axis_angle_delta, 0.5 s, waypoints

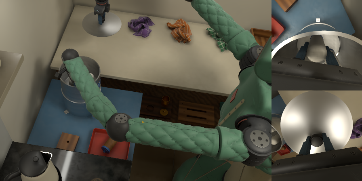R 940 -390 409, 0 0 -100, -4 -100 0, 35. L 983 -29 238, 0 0 -100, 70 -72 0, 49. Camera 478 941 1608, 10 -60 -80, -96 -26 8

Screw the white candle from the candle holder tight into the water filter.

right position: 0.0 0.0 0.0; gripper: 2.5
left position: 0.0 0.0 0.0; rotation: 0.00 0.00 -1.00 62.8; gripper: 4.0
